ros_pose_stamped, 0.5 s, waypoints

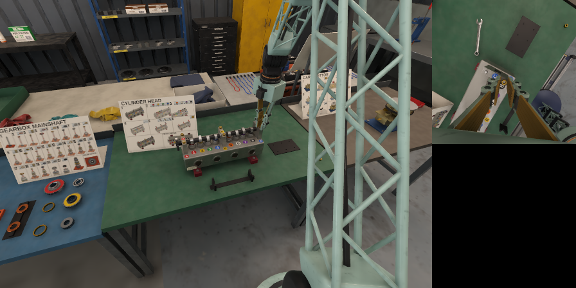R 762 -258 1016, 0 0 -100, -93 -36 0, 19. Base. Head -16 43. Camera 60 187 1621, 70 -20 -68, -27 -96 0
pose: {position: {x: 0.7620, y: -0.2576, z: 1.0160}, orientation: {x: 0.824, y: -0.567, z: -0.001, w: 0.000}}
gripper: {position: 0.0189}
base: {forward: 0.0000, left: 0.0000, turn_left: 0.000}
head: {pan: -0.279, tilt: 0.753}

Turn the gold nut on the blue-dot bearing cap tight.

pose: {position: {x: 0.7618, y: -0.2576, z: 1.0166}, orientation: {x: 0.905, y: -0.426, z: -0.001, w: 0.000}}
gripper: {position: 0.0000}
base: {forward: 0.0000, left: 0.0001, turn_left: 0.000}
